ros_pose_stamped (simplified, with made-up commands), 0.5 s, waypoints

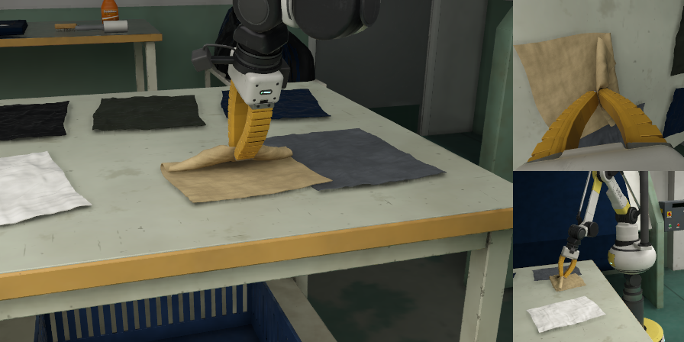R 528 336 883, 38 4 -92, 92 9 39, 1. Camera -357 584 1179, 90 -28 -34, -29 -96 0
pose: {position: {x: 0.5284, y: 0.3362, z: 0.8832}, orientation: {x: 0.659, y: 0.726, z: 0.147, w: 0.131}}
gripper: {position: 0.0005}

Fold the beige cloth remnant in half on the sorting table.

pose: {position: {x: 0.4800, y: 0.3359, z: 0.8765}, orientation: {x: 0.663, y: 0.722, z: 0.144, w: 0.134}}
gripper: {position: 0.0000}
